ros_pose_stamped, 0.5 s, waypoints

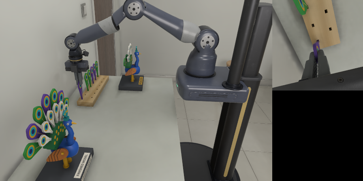R 692 43 892, -2 0 -100, -100 4 2, 5. Base. Camera 297 1065 1392, 8 -88 -46, -100 -9 0
pose: {position: {x: 0.6924, y: 0.0427, z: 0.8917}, orientation: {x: 0.691, y: -0.723, z: -0.004, w: 0.006}}
gripper: {position: 0.0054}
base: {forward: 0.0000, left: 0.0000, turn_left: 0.000}

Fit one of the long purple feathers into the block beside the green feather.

pose: {position: {x: 0.6833, y: 0.0384, z: 0.9544}, orientation: {x: 0.691, y: -0.723, z: -0.002, w: 0.010}}
gripper: {position: 0.0064}
base: {forward: 0.0000, left: -0.0001, turn_left: 0.000}
